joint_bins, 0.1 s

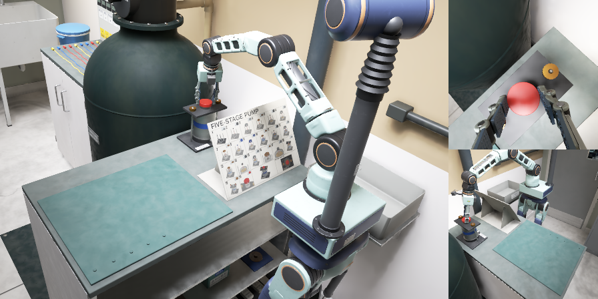R joints 2 51 -4 59 -5 54 28, 742 -77 208, 25 -13 -96, -48 -88 -1, 56. Torso joints 447. Base. Camera -464 911 974, 61 -57 -55, -64 -76 8

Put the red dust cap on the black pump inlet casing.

128 129 128 128 128 127 128 85 128 128 128 128
